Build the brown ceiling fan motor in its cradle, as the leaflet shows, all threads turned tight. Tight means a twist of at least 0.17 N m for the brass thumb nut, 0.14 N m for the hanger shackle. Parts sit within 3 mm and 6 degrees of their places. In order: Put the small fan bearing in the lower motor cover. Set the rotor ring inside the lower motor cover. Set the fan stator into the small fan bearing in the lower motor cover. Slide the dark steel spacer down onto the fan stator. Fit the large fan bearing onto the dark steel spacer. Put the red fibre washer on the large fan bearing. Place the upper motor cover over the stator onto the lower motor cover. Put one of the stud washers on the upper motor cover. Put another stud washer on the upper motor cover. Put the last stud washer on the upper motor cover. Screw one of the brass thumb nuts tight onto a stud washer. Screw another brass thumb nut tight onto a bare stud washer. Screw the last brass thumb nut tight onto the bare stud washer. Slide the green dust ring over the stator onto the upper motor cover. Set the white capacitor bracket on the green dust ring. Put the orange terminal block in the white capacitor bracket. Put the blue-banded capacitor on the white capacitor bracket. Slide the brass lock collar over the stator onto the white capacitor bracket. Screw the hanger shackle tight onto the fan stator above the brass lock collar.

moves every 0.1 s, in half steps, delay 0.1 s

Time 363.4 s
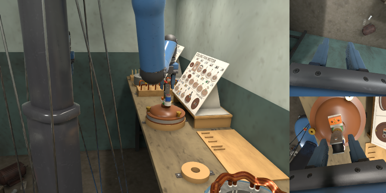C518 R530585532500600500599500515046e506546454 L389578572495597525402499481040e406551481

hold
hold
hold
R497488493507500497500
R499474485513500495500
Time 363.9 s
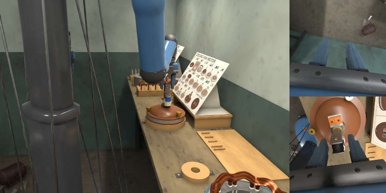C518 R530585532500600500599500515046e506546454 L389578572495597525402499481040e406551481

R502474464513500495500
R503482441511500496500
R486496425509500498500
R468510415
R454518405
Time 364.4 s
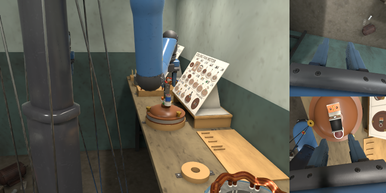C518 R530579521504599511599495515046e502550440 L389578572495597525402499481040e406551481

R445520399498500502500
R446520404493500503500
R455518418489500504500
R467514439485500505500
R478510460485500505500
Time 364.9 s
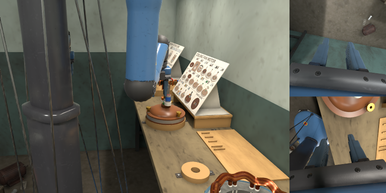C518 R517584495502600507599497515046e495550414 L389578572495597525402500481040e406551481

R488506481
R495504493
hold
hold
hold
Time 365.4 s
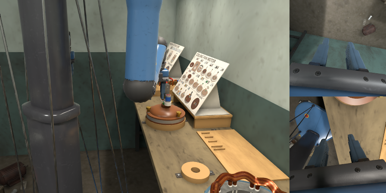C518 R514585490500600500599500515046e494550412 L389578572495597525402499481040e406551481

hold
R498504500
hold
hold
hold
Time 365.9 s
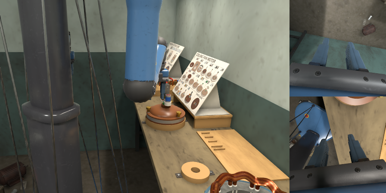C518 R514585490500600500599500515046e494550412 L389578572495597525402499481040e406551481

hold
hold
hold
hold
hold
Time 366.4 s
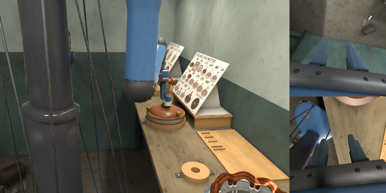C518 R514585490500600500599500515046e494550412 L389578572495597525402499481040e406551481

hold
hold
hold
hold
hold
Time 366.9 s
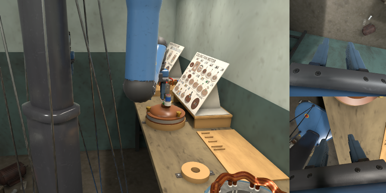C518 R514585490500600500599500515046e494550412 L389578572495597525402499481040e406551481

done
